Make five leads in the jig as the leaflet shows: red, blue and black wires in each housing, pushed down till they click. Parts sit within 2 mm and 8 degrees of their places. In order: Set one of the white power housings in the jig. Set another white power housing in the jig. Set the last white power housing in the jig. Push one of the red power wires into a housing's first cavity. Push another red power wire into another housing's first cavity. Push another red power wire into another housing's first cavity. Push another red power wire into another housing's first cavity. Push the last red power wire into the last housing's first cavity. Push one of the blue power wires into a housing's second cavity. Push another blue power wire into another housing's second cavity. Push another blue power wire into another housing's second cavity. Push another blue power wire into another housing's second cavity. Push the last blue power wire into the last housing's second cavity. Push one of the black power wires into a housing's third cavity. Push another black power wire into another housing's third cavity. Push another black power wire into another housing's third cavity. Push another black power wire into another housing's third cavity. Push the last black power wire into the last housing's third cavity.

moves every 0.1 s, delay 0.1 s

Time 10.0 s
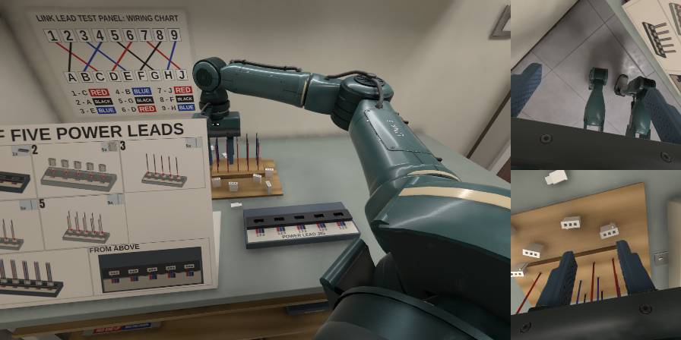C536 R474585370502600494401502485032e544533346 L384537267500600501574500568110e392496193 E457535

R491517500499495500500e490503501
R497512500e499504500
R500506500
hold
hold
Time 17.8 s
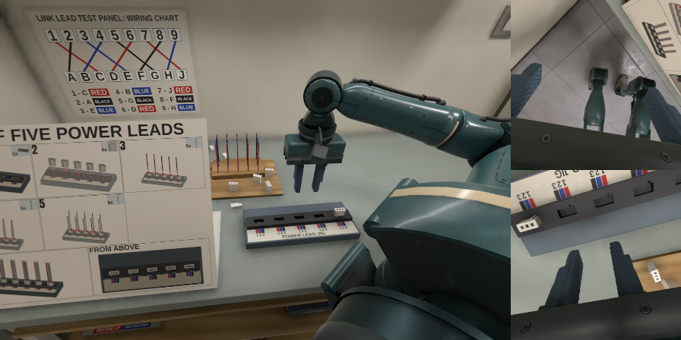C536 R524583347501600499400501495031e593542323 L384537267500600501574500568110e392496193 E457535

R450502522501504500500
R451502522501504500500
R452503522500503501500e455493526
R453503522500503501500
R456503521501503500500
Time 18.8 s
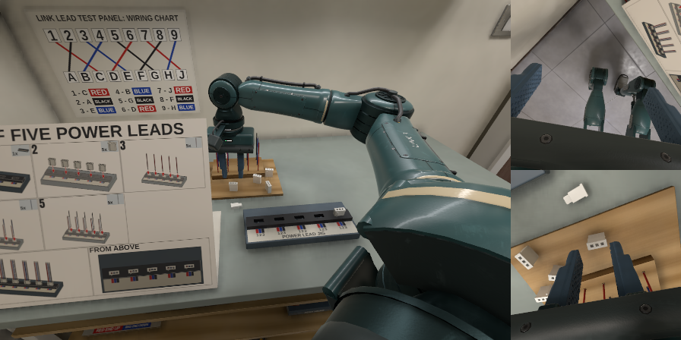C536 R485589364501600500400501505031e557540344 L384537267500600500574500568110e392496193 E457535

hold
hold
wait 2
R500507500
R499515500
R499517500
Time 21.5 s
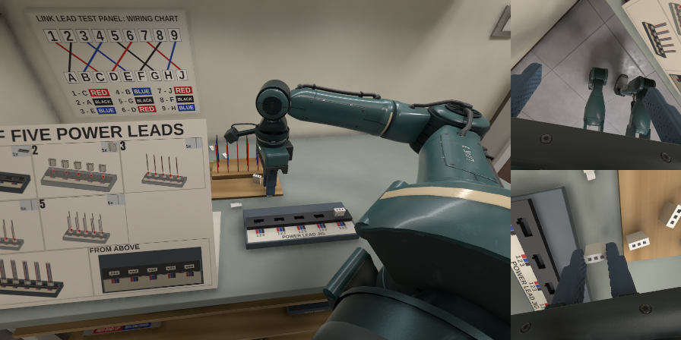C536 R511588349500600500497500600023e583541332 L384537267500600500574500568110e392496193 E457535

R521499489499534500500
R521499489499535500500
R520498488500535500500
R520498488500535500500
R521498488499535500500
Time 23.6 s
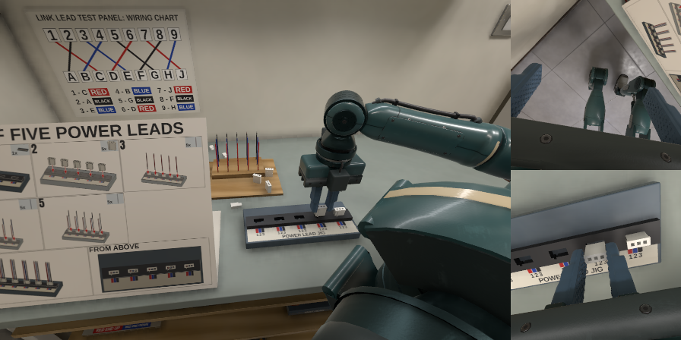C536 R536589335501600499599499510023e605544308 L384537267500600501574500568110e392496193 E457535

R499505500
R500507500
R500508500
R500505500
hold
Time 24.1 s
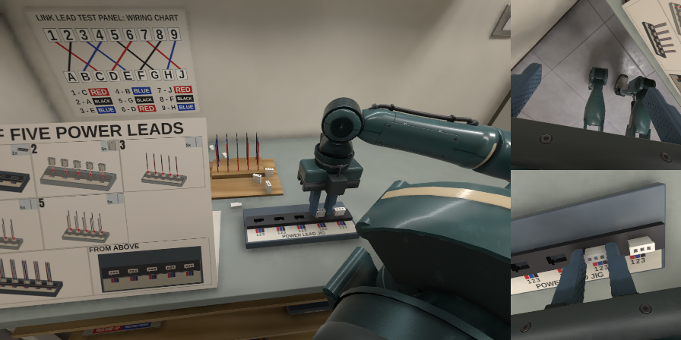C535 R536592335501600499599499510023e605544308 L384537267500600501574500568110e392496193 E457535

hold
R500501500500500500510
R500501500500500500508
hold
hold
R500496500
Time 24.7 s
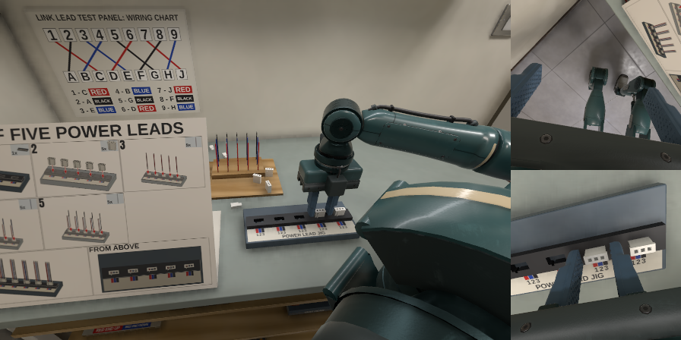C536 R536592335501600499599499510031e605544307 L384537267500600500574500568110e392496193 E457535

R500490500
R497485505501496500500
R493484513501489500500
R489488523502481501485
R484493531503474501500
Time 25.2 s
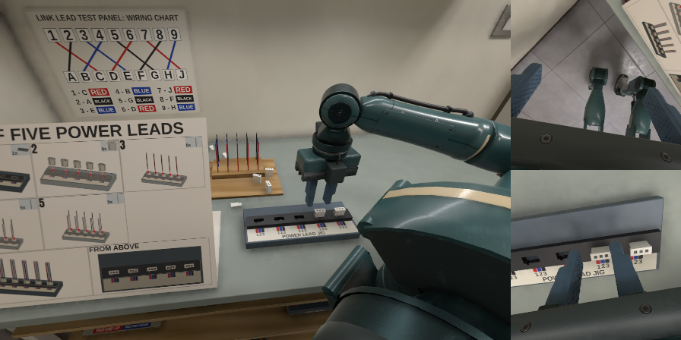C536 R534585340500600500597500526027e602543312 L384537267500600501574500568110e392496193 E457535

R481497536503469501500
R480499539503467501500
R480499539503467502500
R479499539504467503500
R479499538503467503500
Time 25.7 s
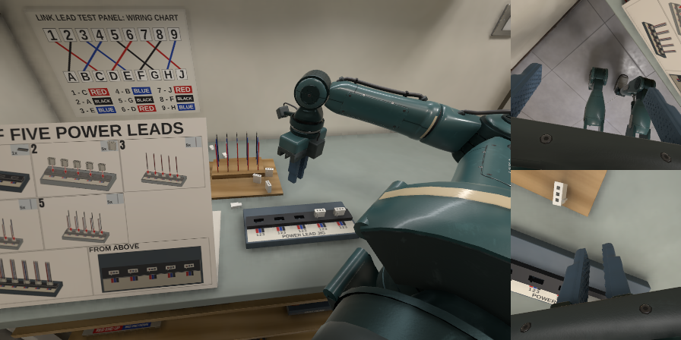C536 R522584363494600504560500580016e592542325 L384536267500600501574500568110e392496193 E457535

R480499536503468503500e478496518
R482500533502471503500e480495515
R484501529502474502500e481496513
R488503523502479502500e484499510
R491505517501485502500e489500507
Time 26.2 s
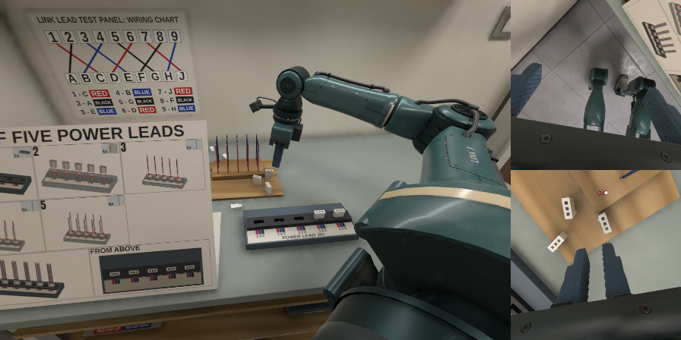C536 R514586378489599502519500598016e581541333 L384537267500600500574500568110e392496193 E457535

R495507510501491501500e493500504
R497509504
R500508501
R500504500500500500500
hold
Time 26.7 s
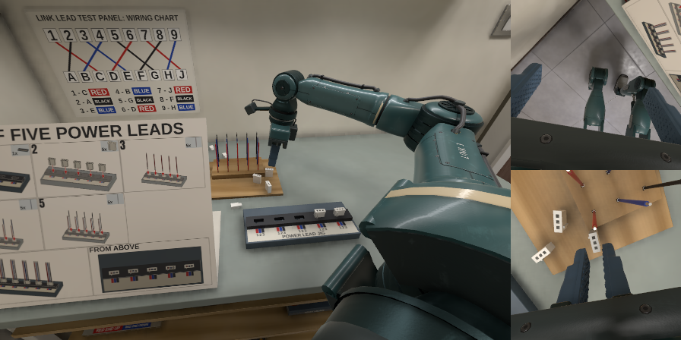C536 R512589380488599502511500599016e579541335 L384537267500600501574500568110e392496193 E457535

hold
hold
R501508500
R501515500499501500500
R500517500
R499513500
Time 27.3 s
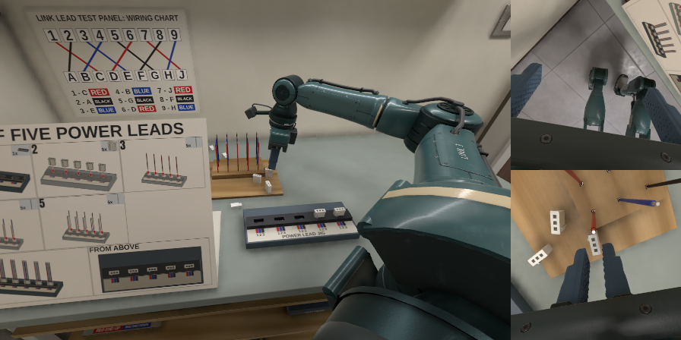C536 R512594380487599501511501599016e579542335 L384537267500600500574500568110e392496193 E457535

R500508499
hold
hold
R500499500500500500484
hold
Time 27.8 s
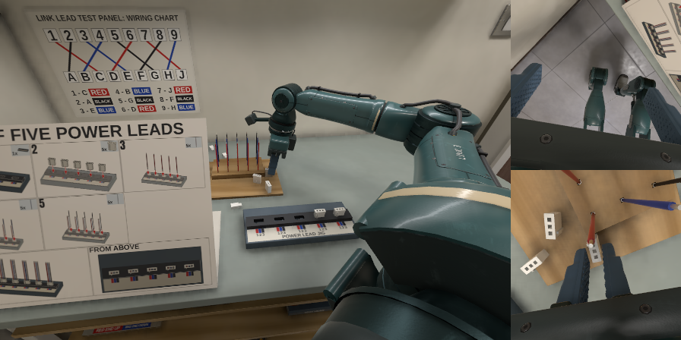C536 R512596380488599501511500599011e579542334 L384537267500600500574500568110e392496193 E457535

hold
hold
R500499500
R501494499
R502487495500499500500
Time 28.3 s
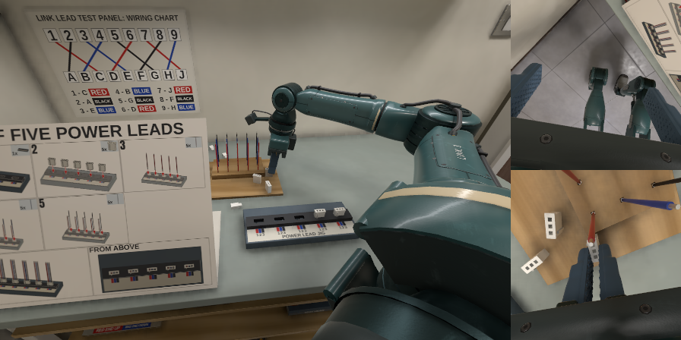C536 R512595380488599501511500599008e579542334 L384537267500600500574500568110e392496193 E457535

R506484482500497500500
R510485468500496500500
R513489458500495500500
R514493453499494500500
R514495452499493500500
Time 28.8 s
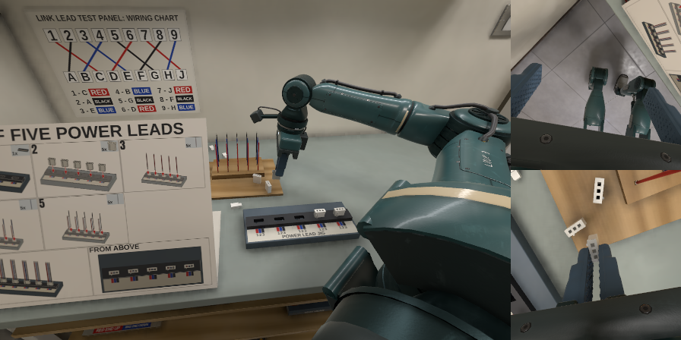C536 R518587360487599500502500600008e590542326 L384537267500600500574500568110e392496193 E457535

R515496451499493500500
R515497452499494500500
R514498455499494500500
R511500462499495500500
R509502471499496500500e511505484 Le500499500
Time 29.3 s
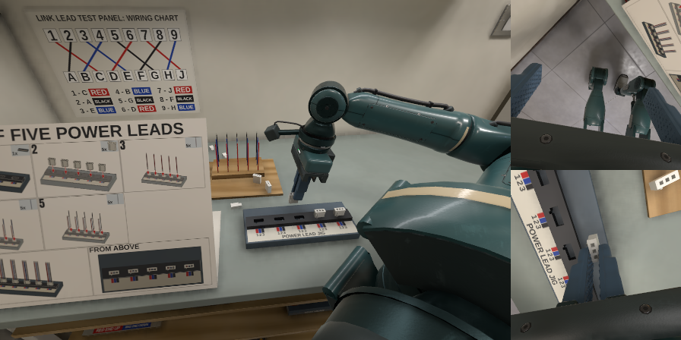C536 R525586337487599499492500600008e602543313 L384537267500600500574500568110e392496193 E457535

R505506482
R502507492500499500500
R501505498
R500502500
hold
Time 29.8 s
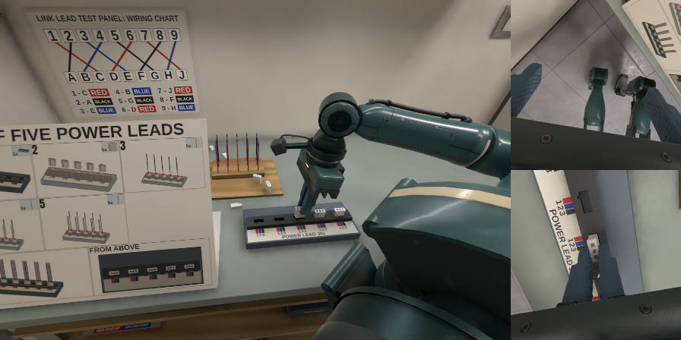C536 R526588334487599498490501600008e604544310 L384537267500600500574500568110e392496193 E457535

hold
R500501500
R500502500499499500500
R500504500
R500506501
R500507500
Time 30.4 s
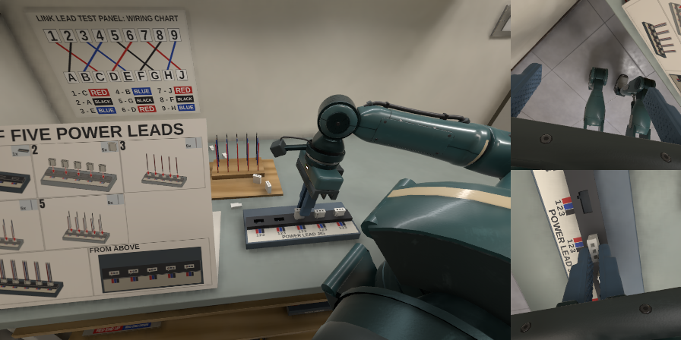C536 R526591334487599497489502599008e604544310 L384537267500600501574500568110e392496193 E457535

R500507500
R500505500
hold
hold
R500501500500500500510
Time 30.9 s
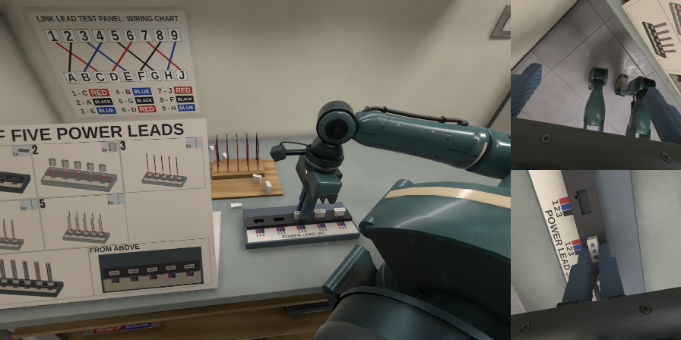C535 R526592334487599497489501599008e604544310 L384537267500600501574500568110e392496193 E457535

R500501500500500500508
hold
hold
R500496500
R500488500
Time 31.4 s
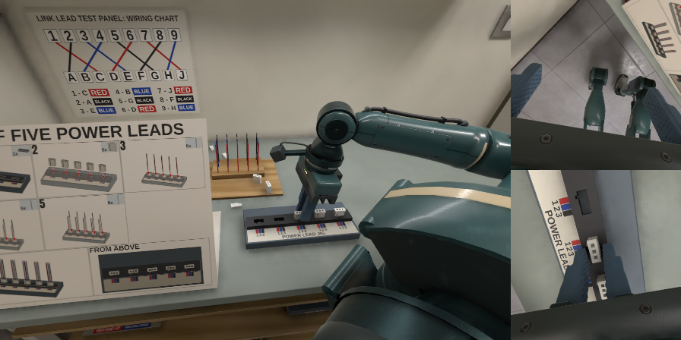C536 R526592334487599497489501599016e604544310 L384537267500600500574500568110e392496193 E457535

R498483504500497499500
R494481510500492499500
R487485519500484498515
R480493529501476497500
R475499536502470496500
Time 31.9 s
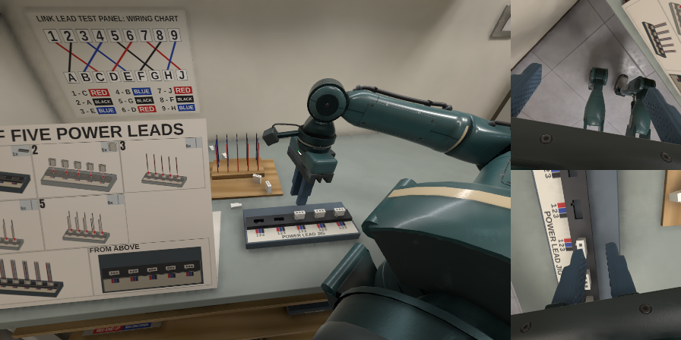C536 R521584342491599495467502594031e596542320 L384537267500600501574500568110e392496193 E457535

R473501540503467496500
R473501540503467497500
R474502540503467497500
R476502537504470498500e467495520
R479502532504474499500
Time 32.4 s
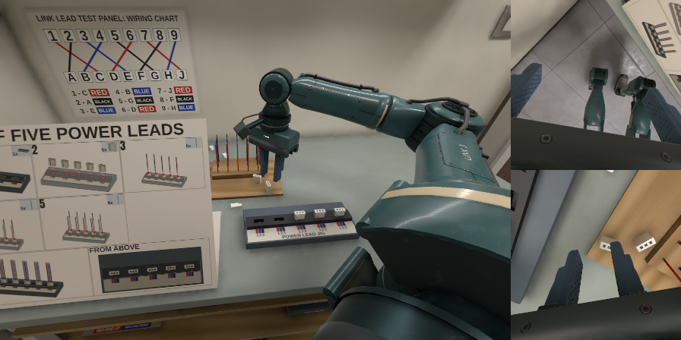C536 R507585363500600496419502559031e576540336 L384537267500600500574500568110e392496193 E457535

R484503526503480499500
R488507519502485499500
R492509512502491500500
R497510505501496500500
R500508501
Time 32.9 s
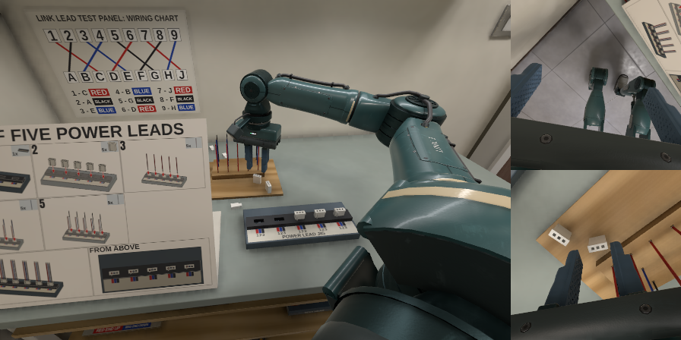C536 R501589372502600499407502537031e568540340 L384537267500600501574500568110e392496193 E457535

hold
R500501500
hold
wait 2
R500507500
R500514500
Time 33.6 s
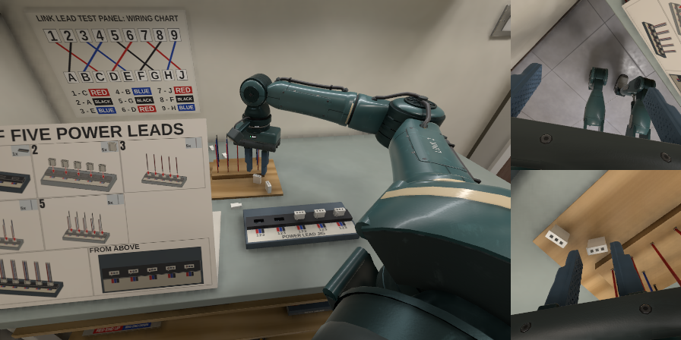C536 R501591372501600499407502537031e568541340 L384537267500600501574500568110e392496193 E457535

R500516500
R500513500501500500468
R500507500
R500502500
hold
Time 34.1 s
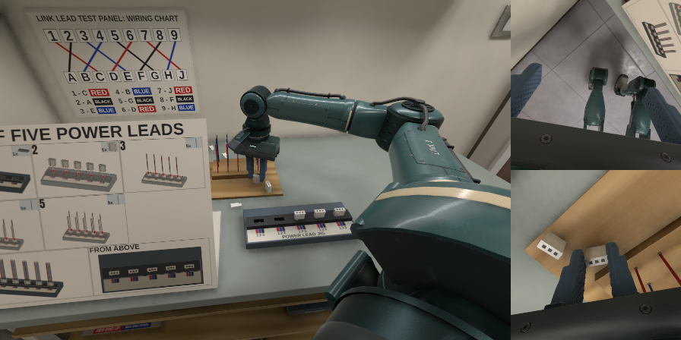C536 R501596372502600500407502537023e569542340 L384537267500600501574500568110e392496193 E457535

R500499500
R500492500
R500484500500501500500
R501479496500507500500
R502479492500515500500
R504486488499525500500
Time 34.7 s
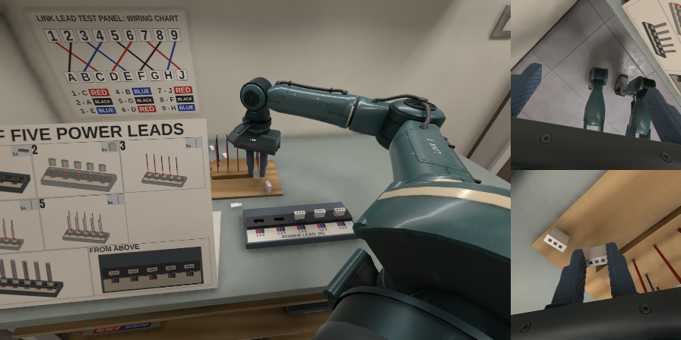C536 R502589371502600500410501544023e569541340 L384537267500600500574500568110e392496193 E457535

R505493484499532501500e510497495
R506498483500534501500e512497494
R506499483500535500500e512498494
R506500482499535500500
R505500482499535500500
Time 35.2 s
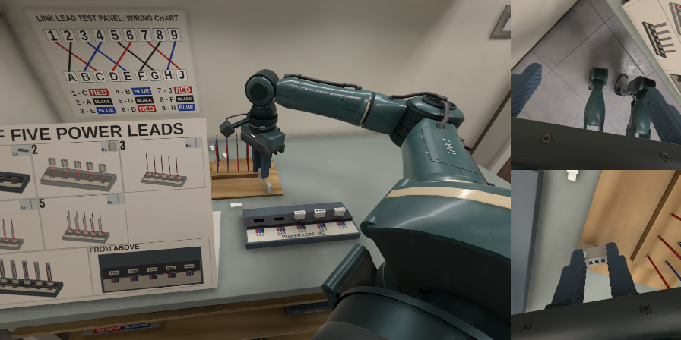C536 R504586362501600500451500587023e575540337 L384537267500600500574500568110e392496193 E457535

R505500483500535500500
R506500483500535500500
R506500483500535500500
R505500483499535500500
R505500482499535500500
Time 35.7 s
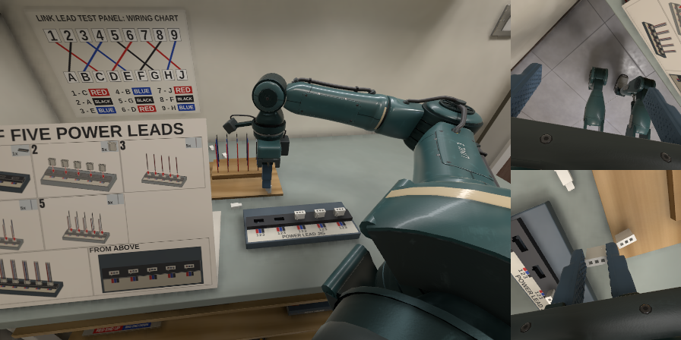C536 R507586353500600500514500599023e580540334 L384537267500600500574500568110e392496193 E457535

R506500482500535500500
R506499483500535500500
R506499483499535500500
R505500482499535500500
R505500483500535500500
